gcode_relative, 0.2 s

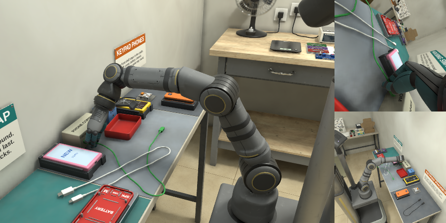R 536 115 873, 31 2 -95, -7 100 0, 0, tips 18 35 104, 14 41 105, 5 38 54. Base. Camera 68 742 1377, 31 -83 -46, -94 -35 0

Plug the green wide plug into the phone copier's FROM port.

G91 G1 X-3.2 Y1.5 Z0.7 A0.0 B0.0 C0.0 S18.4
M100 (thumb) -0.5 -20.6 2.2
M100 (index) -2.3 24.6 2.1
M100 (middle) 0.0 -0.4 4.8
